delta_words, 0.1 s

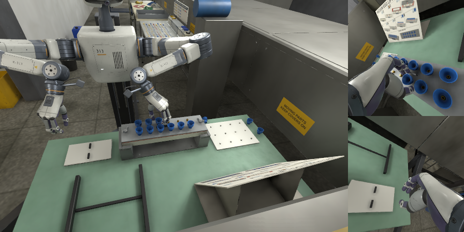R -438 524 510, 0 100 1, -15 1 -99, 26, tips 15 27 125, 24 67 125, 6 68 125, -10 40 66, -21 39 60. L -45 547 602, 0 100 0, -90 0 44, 39, tips 16 -20 124, 25 -73 125, 7 -75 126, -10 -41 59, -22 -41 53. Base. Camera 690, 3 65 76, 100 -5 0

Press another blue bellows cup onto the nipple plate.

R right 0 open 1t500499499i500500500m499500500r500501500l500500500 L right 0 open 3t500501500i497494500m499502500r500501505l500501503 B500500500
